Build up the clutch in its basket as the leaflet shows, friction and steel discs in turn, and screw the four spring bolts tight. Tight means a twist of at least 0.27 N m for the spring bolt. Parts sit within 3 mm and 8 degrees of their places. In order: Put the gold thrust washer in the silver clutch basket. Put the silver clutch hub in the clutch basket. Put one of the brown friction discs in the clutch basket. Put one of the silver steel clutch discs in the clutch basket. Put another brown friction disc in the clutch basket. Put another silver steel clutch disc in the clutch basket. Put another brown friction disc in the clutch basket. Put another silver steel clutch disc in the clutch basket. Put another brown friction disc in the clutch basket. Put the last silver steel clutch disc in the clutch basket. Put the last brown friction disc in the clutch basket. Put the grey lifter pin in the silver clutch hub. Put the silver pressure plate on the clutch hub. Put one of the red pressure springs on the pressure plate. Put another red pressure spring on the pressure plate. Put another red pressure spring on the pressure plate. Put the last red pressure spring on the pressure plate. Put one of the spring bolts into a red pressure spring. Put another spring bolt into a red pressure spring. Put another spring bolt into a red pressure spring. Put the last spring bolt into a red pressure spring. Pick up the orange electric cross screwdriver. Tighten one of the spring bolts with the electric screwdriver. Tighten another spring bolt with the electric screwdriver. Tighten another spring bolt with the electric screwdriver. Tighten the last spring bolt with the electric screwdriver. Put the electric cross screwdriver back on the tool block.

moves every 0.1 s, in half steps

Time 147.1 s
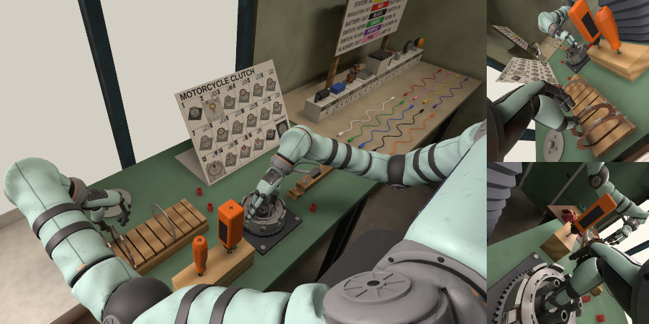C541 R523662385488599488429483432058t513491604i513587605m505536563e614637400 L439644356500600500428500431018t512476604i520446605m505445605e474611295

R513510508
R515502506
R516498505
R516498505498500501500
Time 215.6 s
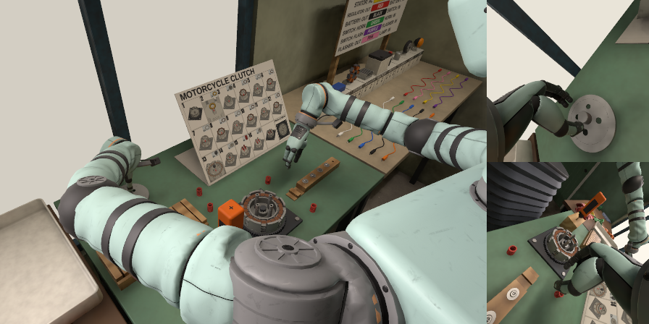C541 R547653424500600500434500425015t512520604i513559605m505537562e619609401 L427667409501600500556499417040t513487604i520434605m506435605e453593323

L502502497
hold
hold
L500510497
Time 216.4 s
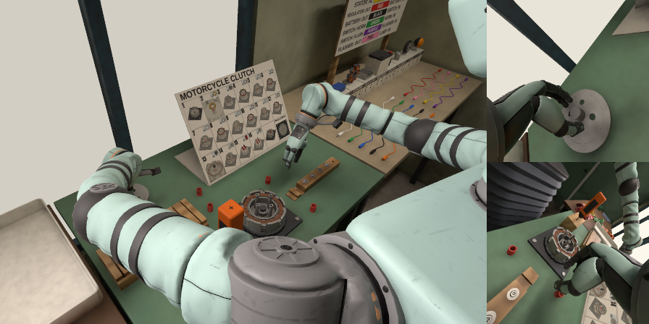C541 R547653424500600500434500425015t512520604i513559605m505537562e619609401 L427674409500600500556500417040t513487604i520434605m506435605e456598324

L502510497
L504502498
hold
L502496497
hold
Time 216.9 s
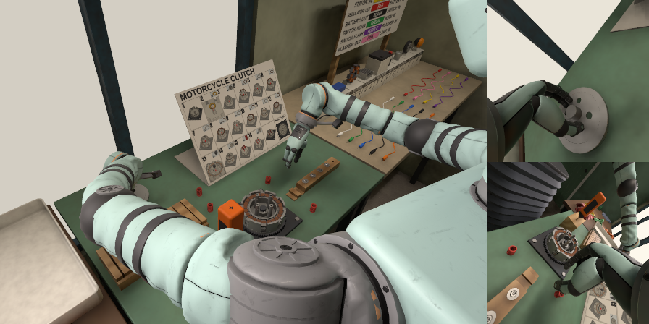C541 R547653424500600500434500425015t512520604i513559605m505537562e619609401 L427676409500600500556500417040t513487604i520434605m506435605e458599325

Lt500497500i500502500m500503500
Lt500495500i500504500m500505500
Li500504500
Lt500496500i500504500m500505500
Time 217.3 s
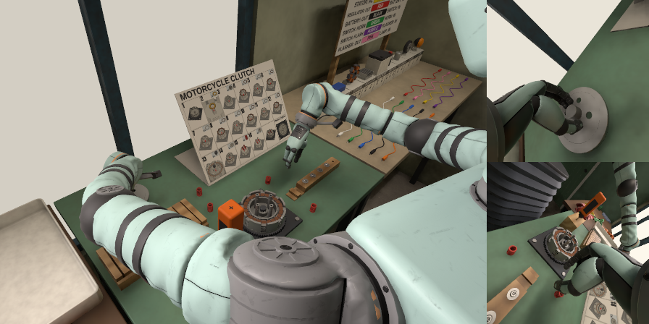C541 R547653424500600500434500425015t512520604i513559605m505537562e619609401 L427676409500600500556500417032t513483604i520438605m506439605e458599325

Lt500496500i500504500m500505500
Lm500505500
Lt500497500i500504500m500505500
Lt500497500i500504500m500505500
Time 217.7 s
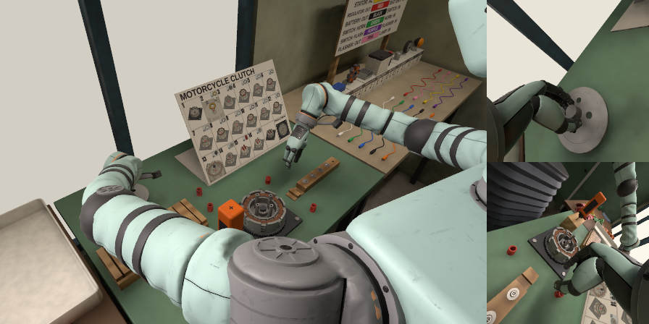C541 R547653424500600500434500425015t512520604i513559605m505537562e619609401 L427676409500600500556500417023t513479604i520442605m506445605e458599325

Lt500496500m500505500
Li500504500m499500500
Lt500501500
Li500504500
Lt500495499i500501500m500504499
Lt501487497i499504499m500507498
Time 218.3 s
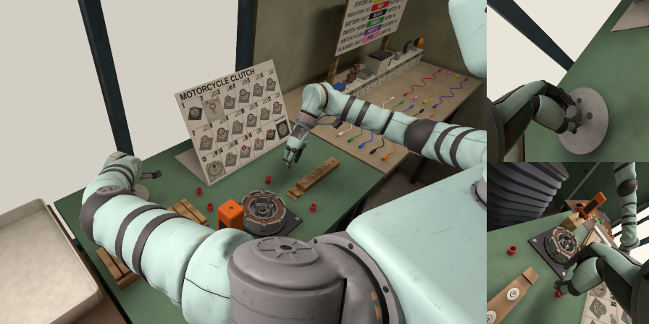C541 R547653424500600500434500425015t512520604i513559605m505537562e619609401 L427676409500600500556500417020t513479604i520446605m505446605e458599325

hold
Lt501487496i499505498m500506497
Lt501487496i499506498m500507497
Lt501486496m500508497
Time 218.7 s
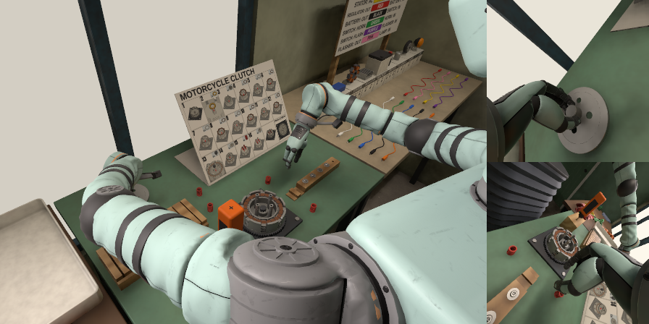C541 R547653424500600500434500425015t512520604i513559605m505537562e619609401 L427676409500600500556500417017t513476604i520446605m505448605e458599325

hold
L504492498
L504482498e496486505
L511468495
L541452495500504500500t501484496i499507498m500508497
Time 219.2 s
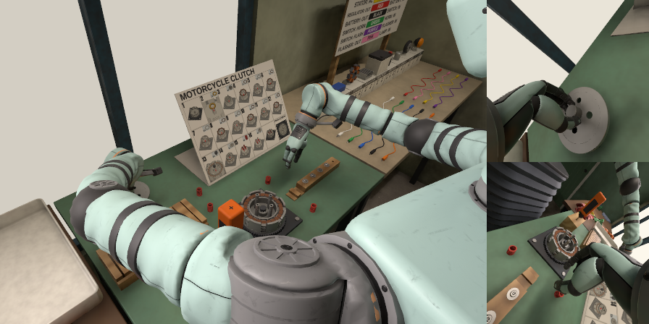C541 R547653424500600500434500425015t512520604i513559605m505537562e619609401 L428672409500600500555500417017t513476604i520446605m505448605e455596324

L574442494498510499500t501482494i499508497m499509496
L589438493498512499500t501481493i499509497m499511495
L594438494500512497500
L594440497500512497500
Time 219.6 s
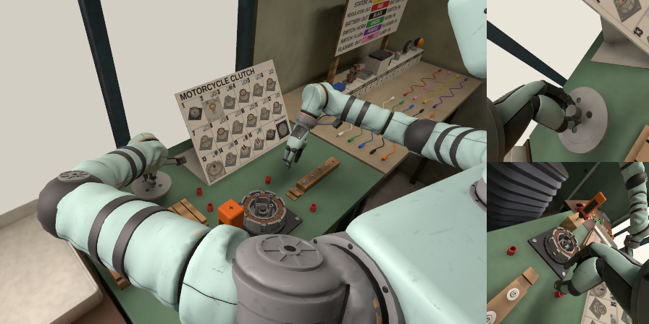C541 R547653424500600500434500425015t512520604i513559605m505537562e619609401 L445661408500600500549500413016t513475604i520446605m505448605e450587319

L594442497498514499500t501481494
L597446492498514499500
L598450487500514497500
L600462479500516497500e503478510
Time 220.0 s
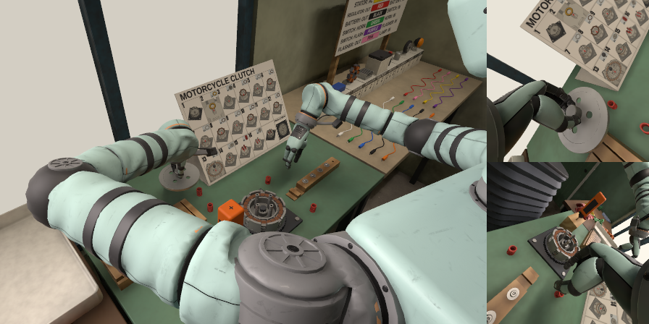C541 R547653424500600500434500425015t512520604i513559605m505537562e619609401 L468649406501600500538500408016t513476604i520446605m505448605e449581319

L600472471498518499500
L600482464498518499500
L603490461500520497500
L604496462500520500500
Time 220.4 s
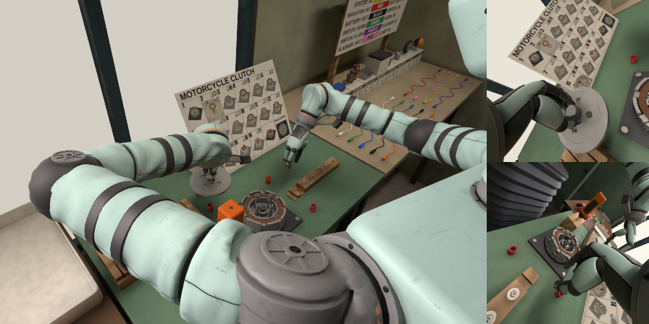C541 R547653424500600500434500425015t512520604i513559605m505537562e619609401 L490647399501600500525500403016t513476604i520446605m505448605e449579321

L604500466500522500500
L605502475500524500500
L606502480500524500500e536510546
L606502483500524500500
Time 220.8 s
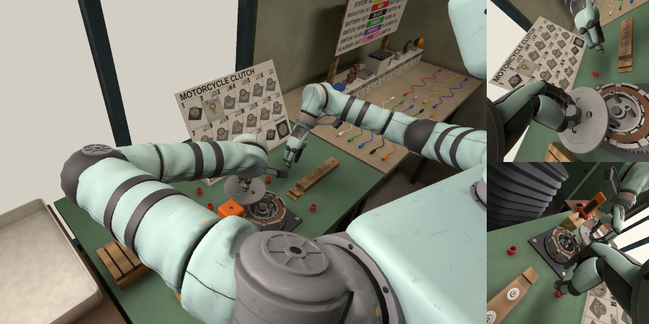C541 R547653424500600500434500425015t512520604i513559605m505537562e619609401 L514648394500600500507500400016t513476604i520446605m505448605e455582328

L598506487499522502500
L562514493500514500500
L525522496
L505516496
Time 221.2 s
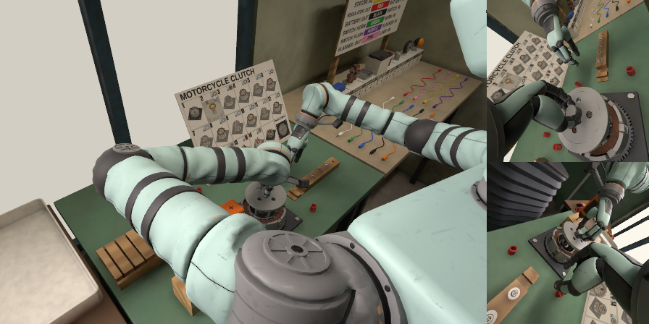C541 R547653424500600500434500425015t512520604i513559605m505537562e619609401 L525652393500600500499500400016t513476604i520446605m505448605e461587335

L499506494500502500500
L498500496
L501498498
L501498498
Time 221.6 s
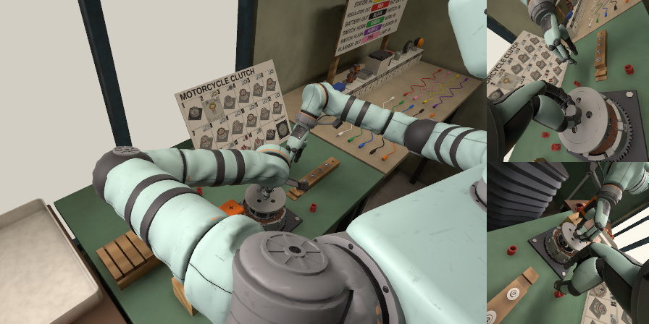C541 R547653424500600500434500425015t512520604i513559605m505537562e619609401 L525653393500600500498500400016t513476604i520446605m505448605e462588334

hold
Lt500481493
hold
hold
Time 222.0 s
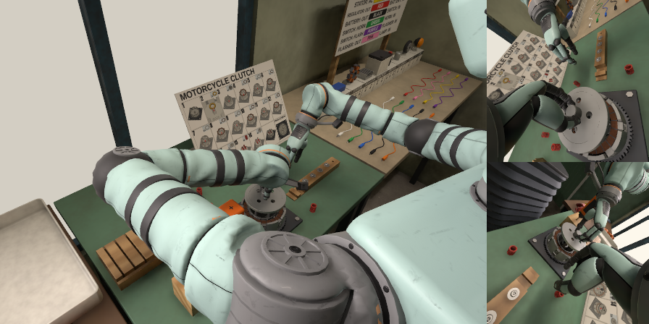C541 R547653424500600500434500425015t512520604i513559605m505537562e619609401 L525653393500600500498500400016t513475604i520446605m505448605e462588334

hold
hold
L498496499
hold
L500496497
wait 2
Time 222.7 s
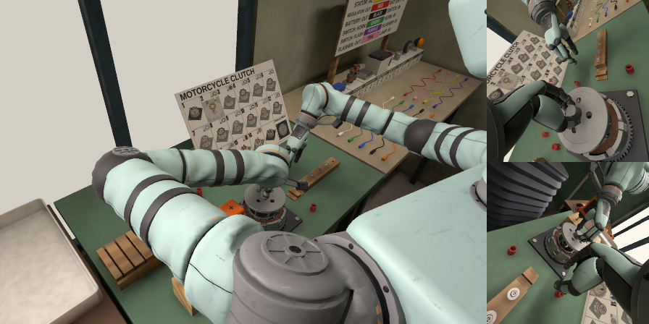C541 R547653424500600500434500425015t512520604i513559605m505537562e619609401 L525653393500600500498500400016t513475604i520446605m505448605e461588334

L501502496502502501500
L499506494
L501506496502502501500
L500506497
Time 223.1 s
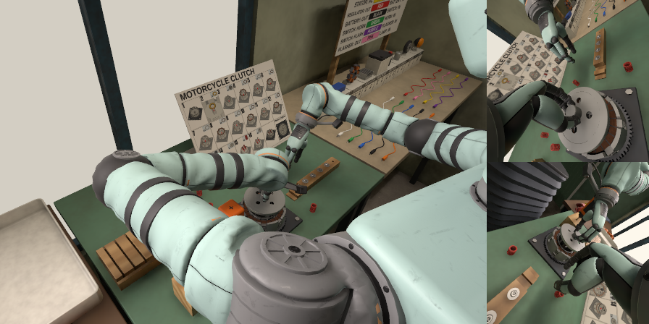C541 R547653424500600500434500425015t512520604i513559605m505537562e619609401 L525655393499600501496501400016t513475604i520446605m505448605e461589334

L500504497
L501502498
L501502498
L501502498
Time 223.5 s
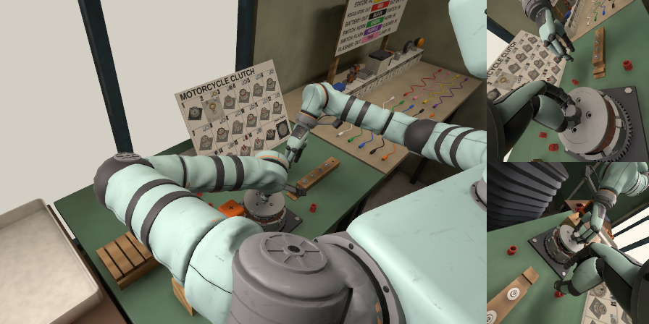C541 R547653424500600500434500425015t512520604i513559605m505537562e619609401 L524656393499600501496501400016t513475604i520446605m505448605e462590334

hold
hold
hold
L500504497
L500514497
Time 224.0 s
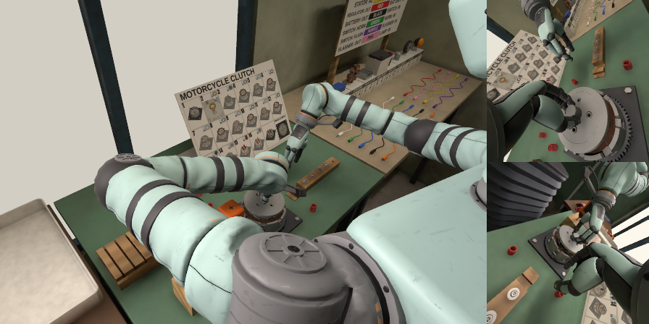C541 R547653424500600500434500425015t512520604i513559605m505537562e619609401 L525657393499600501496501400016t513475604i520446605m505448605e462591334

L500518497
L500518497
L501512496
L501506498
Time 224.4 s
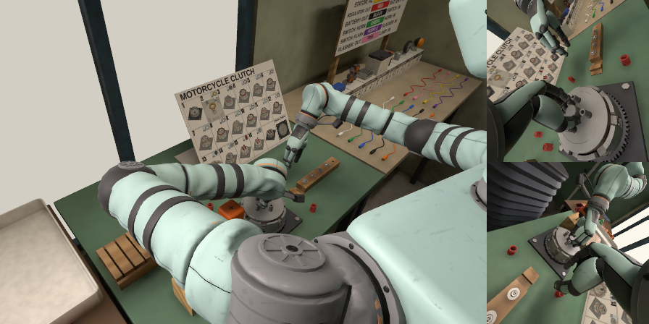C541 R547653424500600500434500425015t512520604i513559605m505537562e619609401 L525662392499600501496501400016t513475604i520446605m505448605e462594333

hold
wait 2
L501498496t500490497i499504499m500506498
Lt500501500i500501500m500501500
Li500499500m500499500
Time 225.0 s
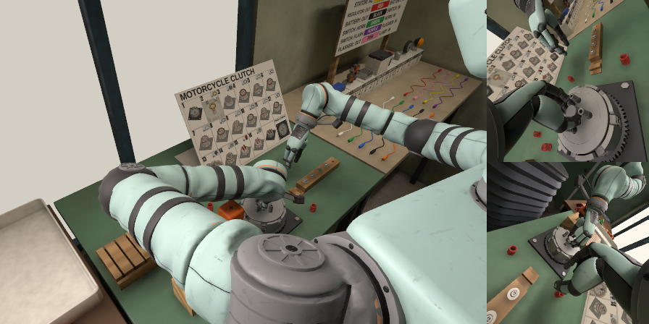C541 R547653424500600500434500425015t512520604i513559605m505537562e619609401 L525662392499600501496501400018t513477604i520446605m505447606e463595333

Lt500501500i500498500m500498500
Lt500501500i500497500m500497500
Lt500502500i500497500m500497500
Lt500505500i500493500m500492500
Li500493500m500492499
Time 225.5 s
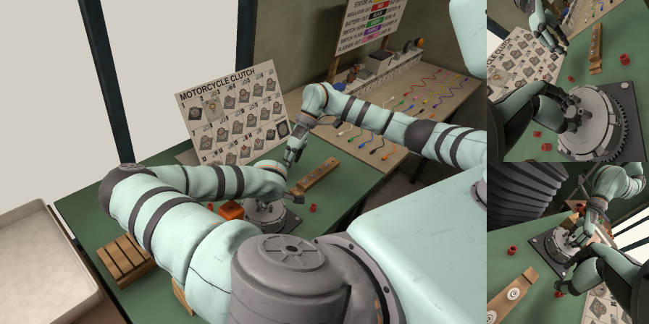C541 R547653424500600500434500425015t512520604i513559605m505537562e619609401 L525662392499600501496501400025t513480604i520441605m505443606e463595333

Lt500503500i500496500m501492499
Li500501500m501498500
Li500502500m501501500
hold
hold
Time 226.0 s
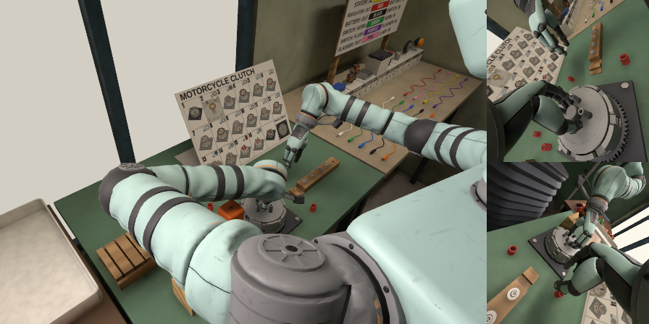C541 R547653424500600500434500425015t512520604i513559605m505537562e619609401 L525662392499600501496501400032t513483604i520439605m506438605e463595333

L501484498t500501500i500499500
L496470499
L473464507e482462494
L447464516500502500500
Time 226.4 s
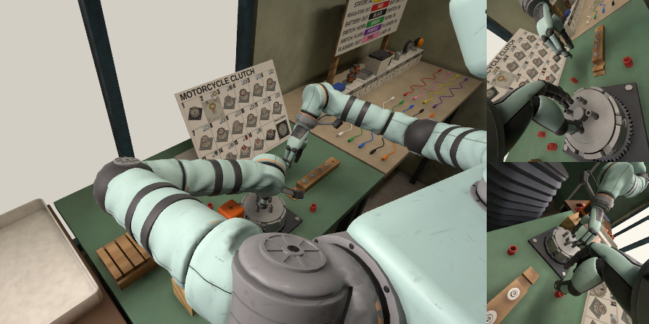C541 R547653424500600500434500425015t512520604i513559605m505537562e619609401 L522658393499600501496501400033t513483604i520438605m506438605e461590333

L428472521500504500500m499500500
L416486523498504499500
L414510519498506499500
L418534514500506500500
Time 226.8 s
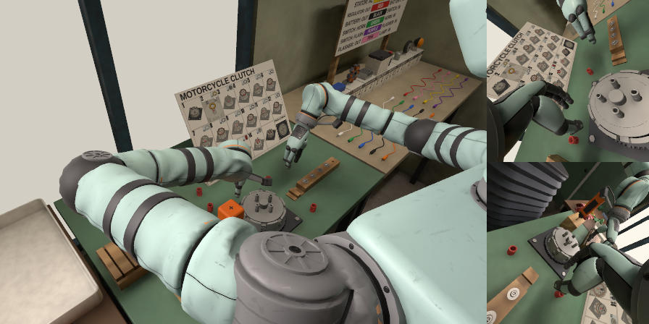C541 R547653424500600500434500425015t512520604i513559605m505537562e619609401 L505656398500600500492500400033t513484604i520438605m505438605e454584326

L424546509500506500500
L429548505
L449534502501502498500
L471520499
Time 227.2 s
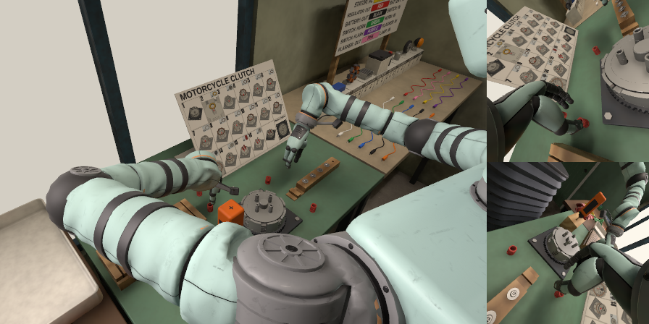C541 R547653424500600500434500425015t512520604i513559605m505537562e619609401 L490666400500600500489500401033t513484604i520438605m505438605e451587321

L487508498
L496502499
hold
hold
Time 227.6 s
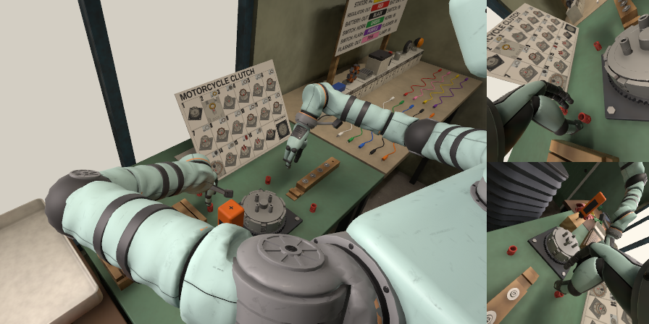C541 R547653424500600500434500425015t512520604i513559605m505537562e619609401 L488667400500600500489500401033t513484604i520438605m505438605e451588321

hold
L500510497
L497524498
L498528499
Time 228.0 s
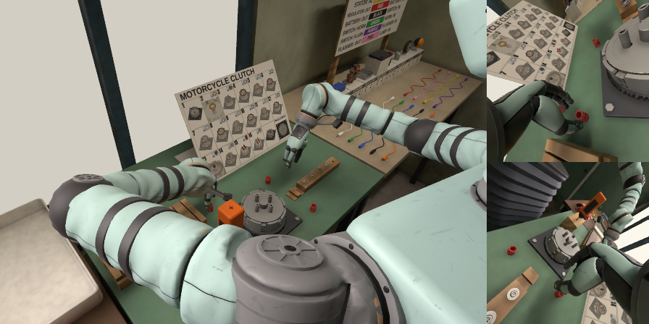C541 R547653424500600500434500425015t512520604i513559605m505537562e619609401 L487671400500600500489500401033t513484604i520438605m505438605e452590321

L501528498
L500520497
L502512497
hold
